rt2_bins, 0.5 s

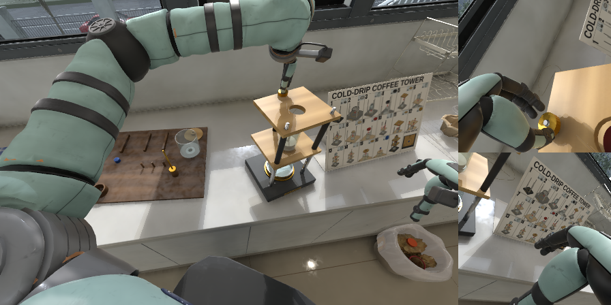R 398 -227 1053, 0 0 -100, 100 0 0, 81, tips 13 -10 103, 18 89 104, 3 90 105. L 595 67 1118, 0 -1 -100, -100 -3 1, 23, tips 13 -22 104, 20 -57 105, 5 -58 105. Base. Head 22 45. Camera 124 29 1383, 58 27 -77, 37 -93 -4

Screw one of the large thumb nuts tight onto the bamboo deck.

0 128 128 128 128 128 128 0 128 128 128 128 128 128 128 128 128 128 128 128 128 127 149 211 128 124 128 128 131 127 128 131 127 128 128 128 128 128
